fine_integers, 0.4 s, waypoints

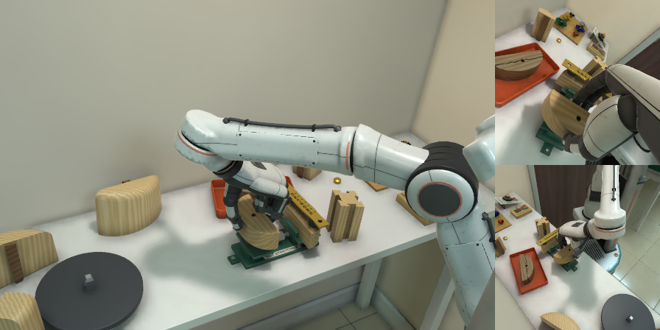R 417 398 914, 1 -1 -100, 35 -93 1, 50, tips 21 30 176, 33 101 178, 9 102 178, -14 60 80, -31 59 72. Base. Camera -464 561 1681, 81 -13 -57, -11 -99 6
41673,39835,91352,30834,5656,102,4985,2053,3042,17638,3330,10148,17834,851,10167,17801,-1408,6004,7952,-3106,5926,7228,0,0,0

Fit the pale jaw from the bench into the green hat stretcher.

41657,39922,90315,30880,5717,49,3539,2246,5485,17055,3273,8870,17593,808,8989,17458,-1427,6039,7915,-3013,5891,7303,-25,24,8
